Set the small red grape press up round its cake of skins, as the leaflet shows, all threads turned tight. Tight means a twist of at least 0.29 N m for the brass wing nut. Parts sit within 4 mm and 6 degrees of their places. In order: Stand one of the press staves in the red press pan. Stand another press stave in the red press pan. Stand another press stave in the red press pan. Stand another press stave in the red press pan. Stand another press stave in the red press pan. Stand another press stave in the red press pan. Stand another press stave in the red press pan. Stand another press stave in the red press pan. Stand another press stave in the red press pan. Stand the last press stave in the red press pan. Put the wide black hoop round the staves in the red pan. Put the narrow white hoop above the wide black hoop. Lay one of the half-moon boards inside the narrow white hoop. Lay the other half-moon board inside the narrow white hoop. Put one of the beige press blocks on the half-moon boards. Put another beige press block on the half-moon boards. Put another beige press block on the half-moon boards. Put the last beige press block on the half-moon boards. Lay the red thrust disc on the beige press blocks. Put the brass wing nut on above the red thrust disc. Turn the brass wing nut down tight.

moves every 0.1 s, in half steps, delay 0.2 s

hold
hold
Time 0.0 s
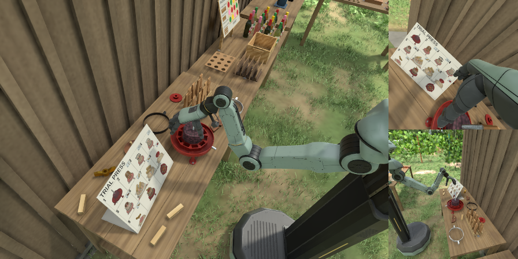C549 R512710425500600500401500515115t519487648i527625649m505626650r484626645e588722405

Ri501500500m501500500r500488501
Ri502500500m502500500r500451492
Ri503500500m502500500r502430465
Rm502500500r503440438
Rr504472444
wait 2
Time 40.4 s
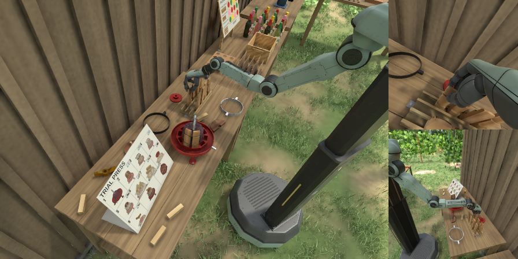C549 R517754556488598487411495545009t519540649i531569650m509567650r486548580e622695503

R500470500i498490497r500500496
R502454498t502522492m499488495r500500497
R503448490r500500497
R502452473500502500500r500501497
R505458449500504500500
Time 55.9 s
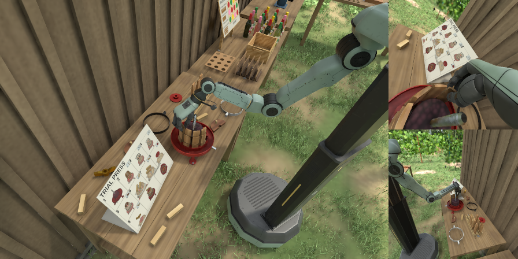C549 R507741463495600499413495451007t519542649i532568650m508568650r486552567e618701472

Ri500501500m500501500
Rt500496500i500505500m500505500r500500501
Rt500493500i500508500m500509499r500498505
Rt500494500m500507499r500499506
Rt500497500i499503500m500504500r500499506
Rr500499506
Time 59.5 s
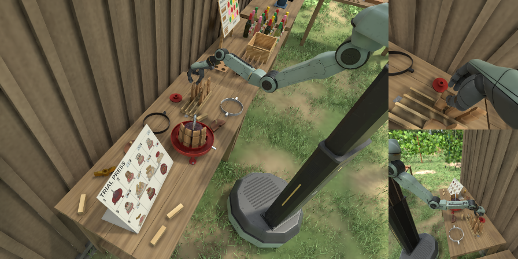C549 R523748569488598487411495545023t519535648i531576649m508577650r486548579e623692510

hold
hold
hold
hold
hold
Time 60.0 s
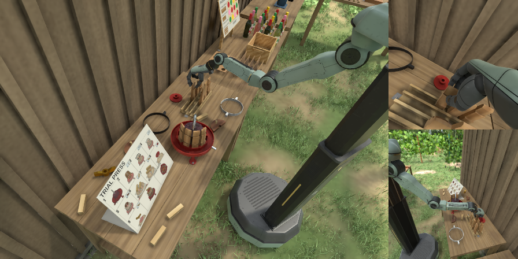C549 R523754569488598487411495545023t519535648i531576649m508577650r486548579e623693510

Rt501503500i500498500m500497500
Rt501504500i500497500m500495500
Ri500497500m500495500
Rt500503500i500496500m500495500
Rt500503500m500495500
Rt500503500i500496500m500495500
Rt500503500i500496500m500495500
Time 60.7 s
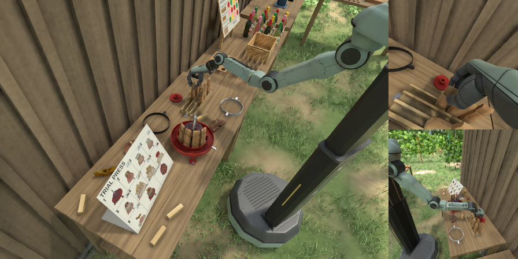C549 R523754569488598487411495545013t520539648i531572650m508571650r486548579e623693510

Rt500501500i500496500m500495500
Ri500501500m500499500
Rt501509498i499498499m499496498r500500499
Rt502518494i499494498m499493496r500500496
Rt502523491i498490496m499490494
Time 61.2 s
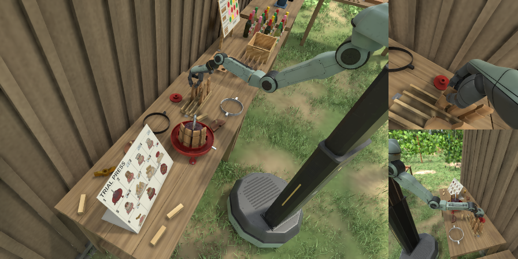C549 R523753569488598487411494545009t520540649i531569650m508567651r486548579e623693510

R500490500t502521492r500500496
R500470500t501521493i498489496m499489495r500500497
R502454498r500500497
R503450492r500501497
R503452475r500501497
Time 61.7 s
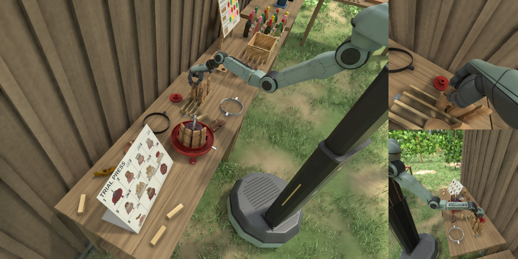C549 R523751569487598487411494545006t520543648i530569649m508566649r486548574e624693510

R505458451498496500500
R510468428498492500500t502521492r500501497
R514474411500492500500
R517478403500490498500
R520482398498490498500r500502498
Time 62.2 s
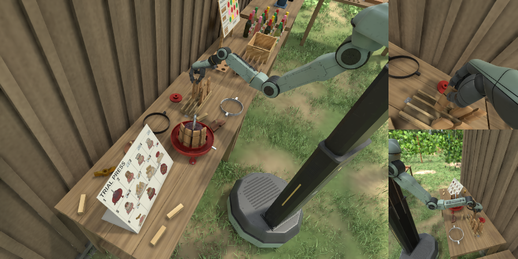C549 R525739559487598487410494542006t520543648i530569650m508566650r486549570e627698504

R522484398498490500500
R523488400498490500500
R523488400498490498500
R524488398498490498500
R524488398500490498500
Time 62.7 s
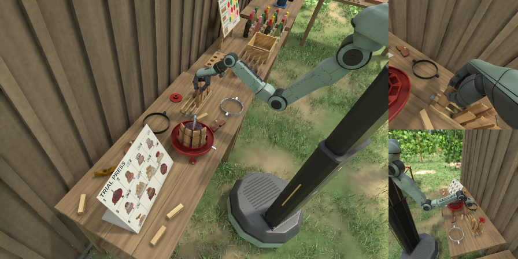C549 R531733531488598486406494535005t520543648i530569650m508567650r486552567e636708489

R523490400500490500500
R523490400498488500500
R522490398498488498500
R522492398498490498500
R518494397498490500500
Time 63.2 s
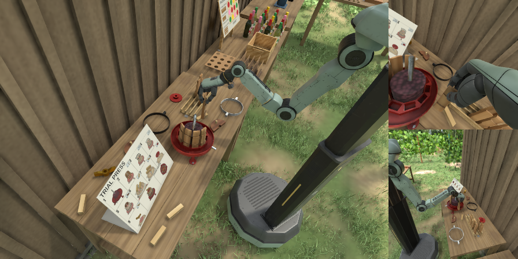C549 R538730503490598486404493526005t520543648i530569650m508567650r486552567e646713477

R509498402500490500500
R500502409500492500500
R492510426498494500500
R488518453498496500500
R489516475498498502500
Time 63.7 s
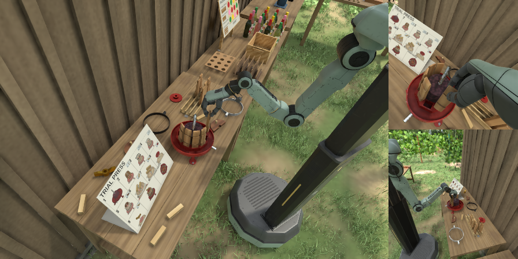C549 R542729476491599486402493517005t520543648i530569650m508567650r486552567e653716469

hold
R500502500t501520492
hold
hold
hold
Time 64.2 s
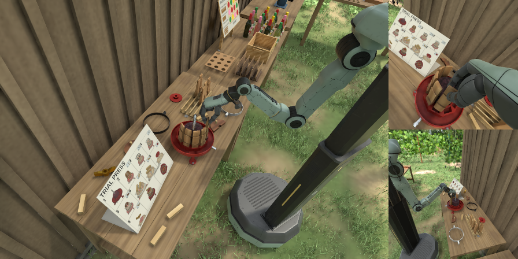C549 R540732469490598485402493516005t520543648i530569650m508567650r486552567e653716468

R500500500500496500500
R500502500500492498500
R500502500498488498500
R498502500498488498500
R498504500500492498500
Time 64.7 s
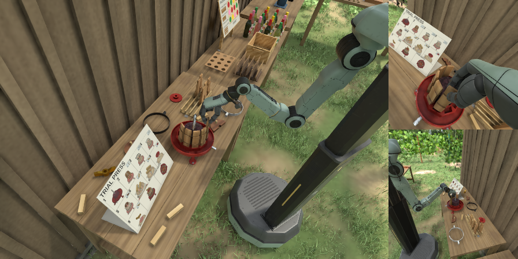C549 R541732469492598484401494511005t520543648i530569650m508566650r486552567e653716468

R500508500
R502510500
R502510500
R502512500
R500512500
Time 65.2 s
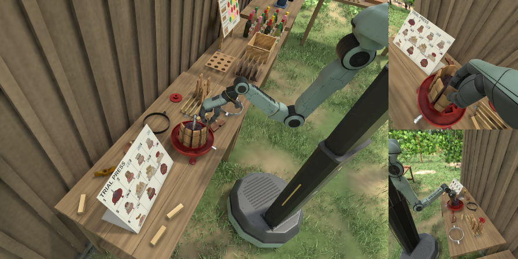C549 R540734469494598483400495506005t520543648i530569650m508566650r486552567e652715469

R500510500
R500510500
R500510500
R500510500
R500510500
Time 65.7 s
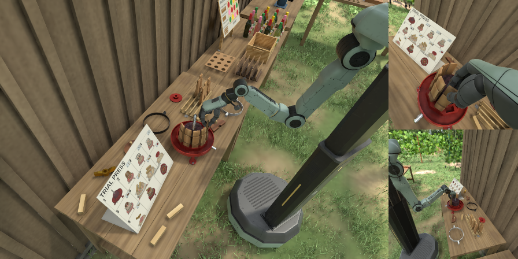C549 R540738469494598483400495506005t520543648i530569650m508566650r486552567e653716468

R500510500
R500510500
R502508500
hold
hold
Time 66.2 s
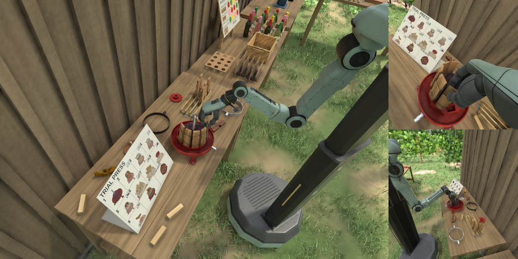C549 R540741469494598483400495506005t520543648i530569650m508566650r486552567e654716468

Rt500519493
Rt500509497i499495498m500495497
Rt501500500i500501500m500499500
Rt500499500m500501500
Ri500501500
Ri500501500m500501500
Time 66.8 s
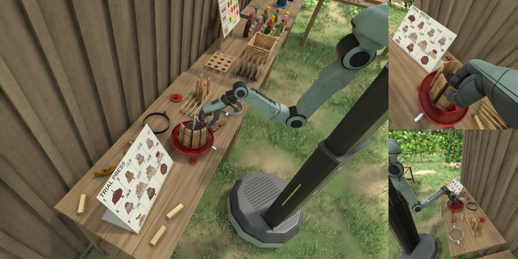C549 R541741468493598483400494507007t520542648i530569649m508567650r486552567e655716468

Rt500499500i500502500m500502500
Rt500495500i500506500m500506500r500499501
Rt500493500i500506500m500510499r500498506
Rt500495500i500504500m500507499r500497508
Rt500499500m500503500r500497508
R500488500r500499506
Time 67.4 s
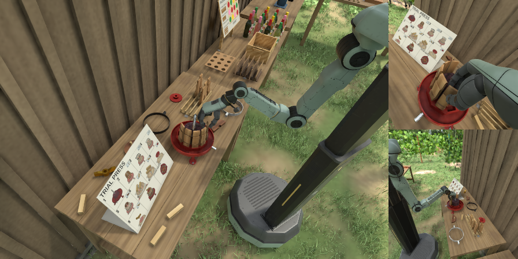C549 R541741468494598483400495507021t520536648i530576650m508576650r486550571e655716468

R500470500r500500504
R499460510r500500503
R501462524502502500500
R502472546502506500500
R504484570504510499500
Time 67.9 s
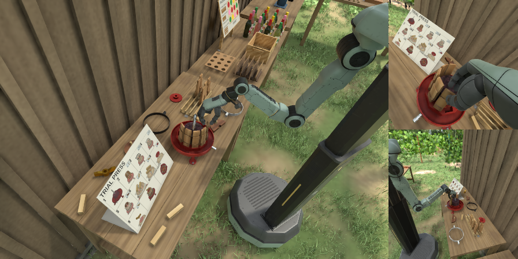C549 R541734470493598483400494507022t520536648i530576650m508577650r486548579e653716469

R502492589506510499500
R501498597506512499500
R499504599506514499500
R499506599506514497500
R499506599506514497500
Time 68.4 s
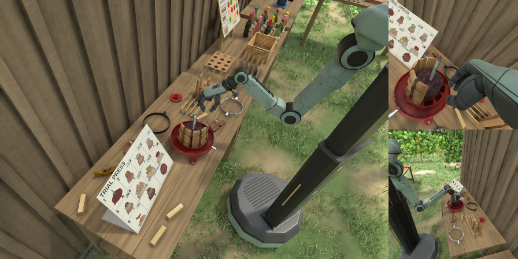C549 R541731492492599488402494516022t520536648i530576650m508577650r486548579e649715473

R499508599506512499500
R499508599508512499500
R501508599508514499500
R499508599506514499500
R499510599506514497500
